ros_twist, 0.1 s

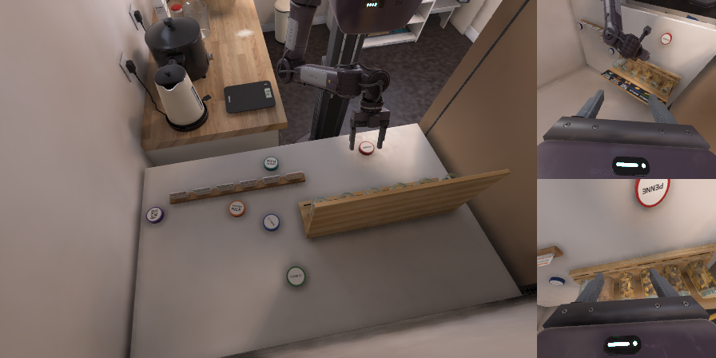R 470 -75 144, 51 -4 -86, 8 100 1, 82. L 333 68 543, 46 -45 -76, -9 83 -54, 80. Base. Camera 971 -427 862, -50 1 -87, 10 99 -4

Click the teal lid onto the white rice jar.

right_twist: {linear: {x: -0.052, y: -0.237, z: -0.013}, angular: {x: 0.00, y: 0.09, z: -0.09}}
right_gripper: {position: 0.082}
left_twist: {linear: {x: 0.000, y: 0.000, z: 0.000}, angular: {x: 0.00, y: 0.00, z: 0.00}}
left_gripper: {position: 0.080}
cmd_vel: {linear: {x: 0.000, y: 0.000}, angular: {z: 0.00}}
